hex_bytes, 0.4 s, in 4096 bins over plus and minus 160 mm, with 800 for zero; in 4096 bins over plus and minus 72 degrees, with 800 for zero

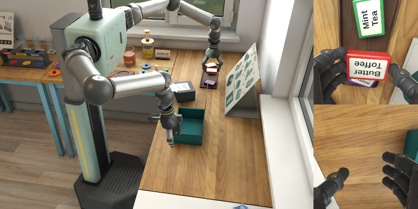R 44 958 1027, 15 99 -2, 18 -1 98, 54, tips 0 -36 145, 23 34 147, 0 35 147, -23 35 147. L 326 1034 1764, -2 100 -7, 98 1 -18, 66, tips 0 46 145, 23 -38 147, 0 -38 146, -23 -38 146. Base. Camera 1913, -2 60 80, 100 3 0

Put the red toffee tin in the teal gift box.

8028047FD80080080093380080080080080080080080080080080080063B78955D7ED7FD74D983800800800800800800800800800800800800800800800
